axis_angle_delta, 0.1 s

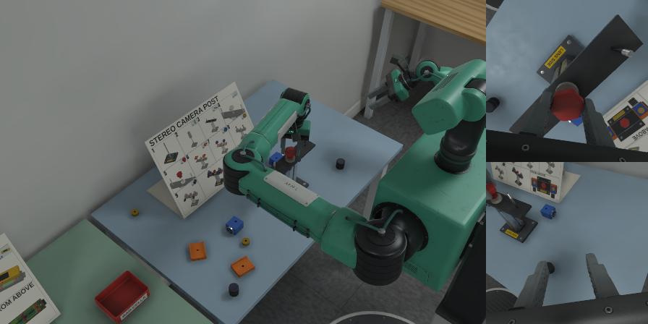R 472 -445 257, 59 45 -67, 61 -79 0, 48. L 573 -124 189, 0 0 -100, 84 54 0, 38. Base. Camera -154 943 1444, 46 -53 -71, -75 -66 0

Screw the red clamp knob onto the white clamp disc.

right position: 0.0 0.0 0.0
left position: 0.0 0.1 -0.1; rotation: 0.16 0.10 -0.98 0.7; gripper: 2.9
base: 0.0 0.0 0.0
